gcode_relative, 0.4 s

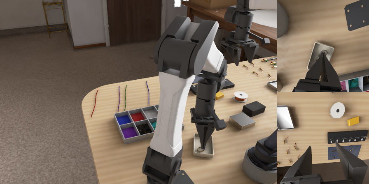R 397 -296 117, -4 5 -100, -4 100 6, 75. L 133 105 23, -18 12 -98, 49 87 2, 2. Camera -296 510 564, 78 -34 -52, -41 -91 -1

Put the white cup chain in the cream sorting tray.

T2 G91 G1 X-1.2 Y1.4 Z-0.6 A0.3 B0.2 C0.0 S17.5
